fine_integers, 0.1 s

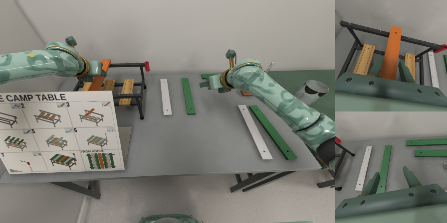R 631 -208 147, 68 21 -70, 28 -96 -1, 64. L 668 275 184, 70 0 -72, 0 -100 0, 43. Base. Camera 161 -3 541, 63 -3 -78, -4 -100 0
63063,-20782,14743,-27630,-3834,-11596,6399,66815,27453,18424,-29066,19,-11836,4279,0,0,0

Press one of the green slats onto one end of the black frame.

66487,-18226,12364,-28100,-2314,-12081,6399,66778,27559,19759,-29081,4,-11821,4279,-16,7,-1
